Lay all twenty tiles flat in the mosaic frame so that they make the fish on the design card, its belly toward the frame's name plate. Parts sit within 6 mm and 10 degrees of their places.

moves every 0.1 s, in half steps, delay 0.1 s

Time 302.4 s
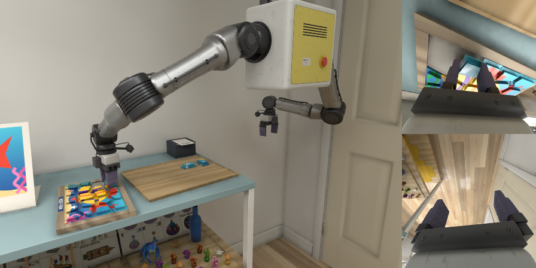C513 R593589625500600500578500563094e662551582 L410596482500600500565500424037e455514424

hold
L500502500
L500506500
L500510500
L502512499
L502512499
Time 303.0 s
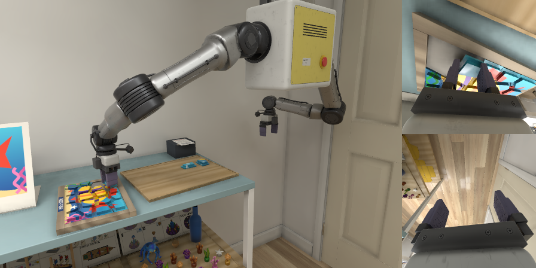C513 R593589625500600500578500563094e662551582 L410597482500600500565500424037e455515425

L500510500
L500508500
L502508499
L502508496
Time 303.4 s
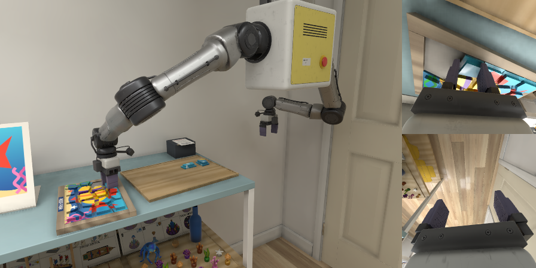C513 R593589625500600500578500563094e662551582 L410599482500600500565500424037e456517425

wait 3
L500500500500500500510
L500500500500500500504
hold
hold
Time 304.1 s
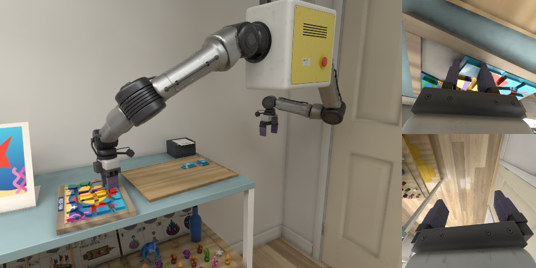C513 R593589625500600500578500563094e662551582 L410600482500600500565500424037e456517425

hold
hold
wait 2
L500476500e500488490
L505456504
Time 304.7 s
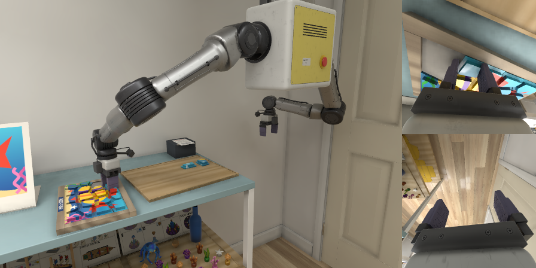C513 R593589625500600500578500563094e662551582 L410600482500600500565500424041e456517425

L526462518
L552480539500502500521
L579494558
L594498569
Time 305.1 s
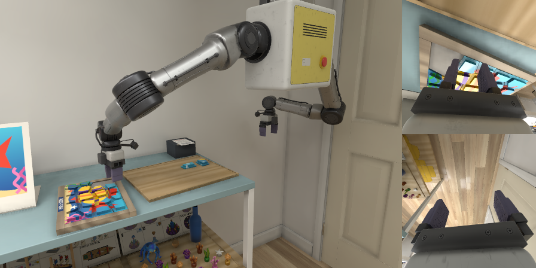C513 R592589624500600500578500563094e662551582 L414593484500600500565500424041e456513423

L598500574500502500500
L598500574500504500500
L599500576
L599500576500502497500
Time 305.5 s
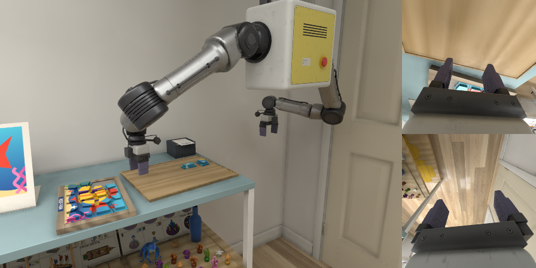C513 R593589624500600500578500563094e662551582 L436593502499600500563500423062e458521427

L599500576500502497500
L598500574500504500500e531570554
L600502573
L601502574500502500500
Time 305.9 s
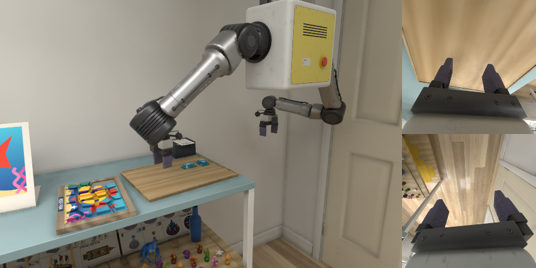C513 R593589625500600500578500563094e662551582 L457593518500600500562500421062e463535437

L599500576500502500500
L598500574500504500500
L598500574
L596502571
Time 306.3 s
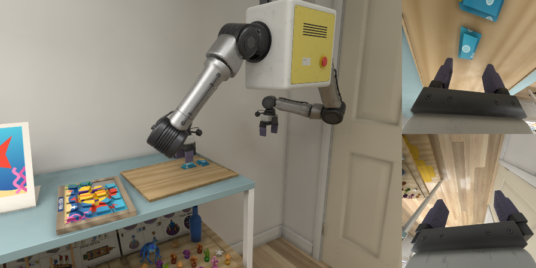C513 R593589625500600500578500563094e662551581 L479593534499600500560500420062e470549453

L579504558502502499500
L557506542
L527510520
L508514507
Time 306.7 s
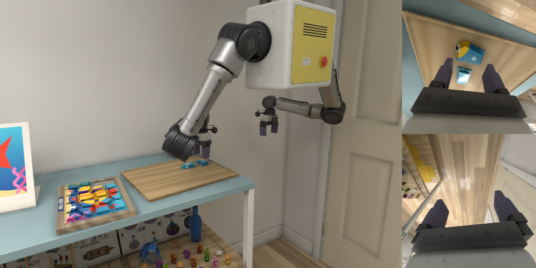C513 R593588625500600500578500563094e662551582 L495593547500600500559500420062e478557468

L500516500
L499512498
hold
hold
